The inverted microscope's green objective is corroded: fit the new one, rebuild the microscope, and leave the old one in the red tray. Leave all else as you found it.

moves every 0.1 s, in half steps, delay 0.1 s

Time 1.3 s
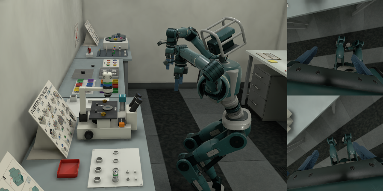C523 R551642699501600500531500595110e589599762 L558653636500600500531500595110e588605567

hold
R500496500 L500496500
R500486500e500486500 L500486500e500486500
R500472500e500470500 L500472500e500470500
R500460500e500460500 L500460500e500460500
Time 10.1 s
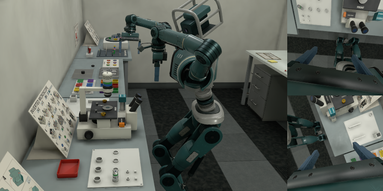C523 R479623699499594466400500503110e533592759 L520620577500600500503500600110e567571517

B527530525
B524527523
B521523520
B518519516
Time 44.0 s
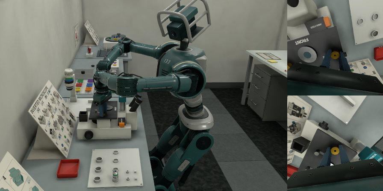C523 R452679633500600500547500588025e476609703 L455679592500600501476501403024e490610526

R502500501502394501500 L498500499497394500500
R502500501502392501500 L498500499497392500500
R502500501502392501500 L498500499497392500500e500496500
R502500501503392500500 L498500499498392499500
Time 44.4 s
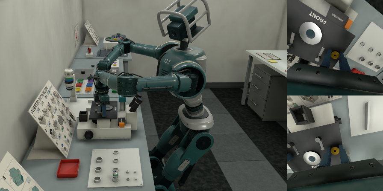C523 R452679633500600499460501592025e476610704 L455679592500600501561501421024e490609525

R502500501504392501500 L498500499498392499500e499490504
R502500501503394502500e500498497 L498500499498392499500
R502500501502394501500 L498500499498394499500
R502500501502392501500 L498500499498392499500
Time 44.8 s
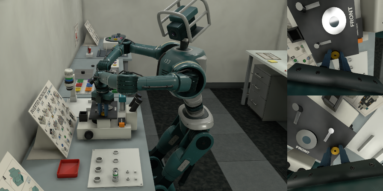C523 R452679633500600499410501544025e476611704 L455679592500600501598501479024e490608526

R502500501503394502500 L497500500497394498500
R502500501503394502500e498498499 L497500500498392499500e499494504
R502500501503392502500 L497500500498392499500
R502500501502392501500 L497502500498394499500e499490504
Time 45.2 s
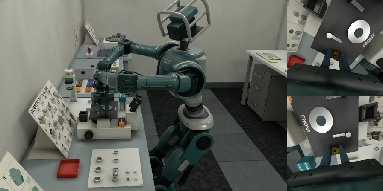C523 R452679633500600500406500466025e476611704 L455679592500600500583500556024e490607526

R502502501502394501500 L497502500500394500500
R502502501502394501500e500500500 L497502500500394500500
R502502501502394501500 L497502500500394500500
R502502501502394501500 L497502500498392499500
